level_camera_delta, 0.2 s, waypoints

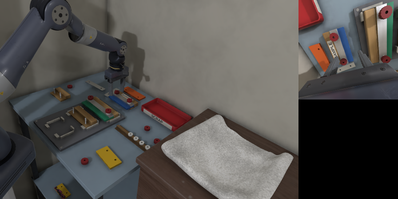R -99 578 972, 2 100 2, -68 3 -73, 61. Camera 652, 6 53 84, 99 -10 0

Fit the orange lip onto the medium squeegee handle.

R538501548502499498500
